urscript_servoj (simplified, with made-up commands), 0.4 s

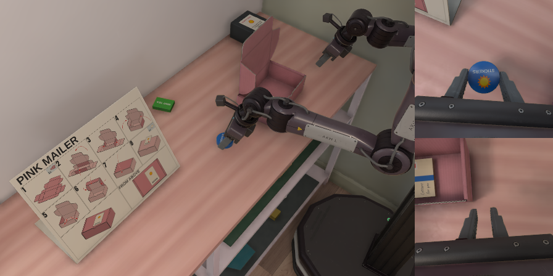R joints -18 14 -24 120 25 -75 3, 407 -155 131, 40 0 -92, 0 -100 0, 22. L joints -4 5 8 97 -9 -69 15, 514 313 94, 40 9 -91, 21 -98 -1, 52. Torso joints 931. Base. Camera 108 1020 1076, 36 -53 -77, -83 -56 0
right: servoj([-0.3218, 0.2476, -0.4211, 2.0873, 0.4341, -1.3059, 0.0541])
right: rq_move(204)
left: servoj([-0.0646, 0.0951, 0.1420, 1.6869, -0.1562, -1.2097, 0.2577])
left: rq_move(133)
set_torso([0.931])
set_base([0.000, 0.000, 0.0000])

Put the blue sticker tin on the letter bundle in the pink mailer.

right: servoj([-0.3213, 0.2461, -0.4199, 2.0863, 0.4330, -1.3058, 0.0534])
left: servoj([-0.0931, 0.1819, -0.2440, 1.7987, 0.0575, -1.2763, 0.3618])
left: rq_move(137)
set_base([0.000, 0.000, -0.0003])
